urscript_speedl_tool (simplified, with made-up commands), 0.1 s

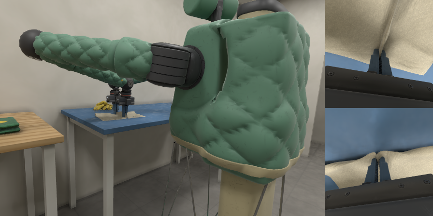R -314 225 1254, 7 99 -8, 72 0 70, 6. L -236 222 1162, -7 99 8, 72 -1 69, 3. Base. Camera 1040, 1 14 99, 100 -4 0

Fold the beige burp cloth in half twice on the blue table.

right: speedl(in_tool([0.004, -0.011, -0.001, 0.00, 0.00, 0.00]), a=5)
right: rq_move(252)
left: speedl(in_tool([0.000, 0.000, 0.000, 0.00, 0.00, 0.00]), a=5)
left: rq_move(242)
set_base([0.000, 0.000, 0.00])
